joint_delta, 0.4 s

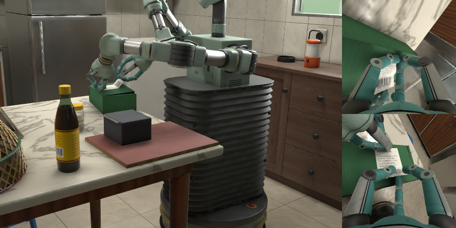R joints 139 -6 -126 119 -120 97 31, 475 -70 126, 65 -48 -59, -61 -79 -4, 18, tips 0 -17 146, 14 9 146, -15 9 146. L joints 99 16 -92 71 -81 74 1, 579 -68 89, 0 -60 -80, 87 -40 30, 0, tips 0 9 146, 3 -4 144, -10 -3 147. Torso joints 137. Base. Camera 1167 1528 453, -49 -83 -27, -86 50 2

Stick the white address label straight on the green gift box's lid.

R465608545463589445389501t500500500i500499500m500500500 L494501500498500497496500t500498499i504501501m504501498 B500500500
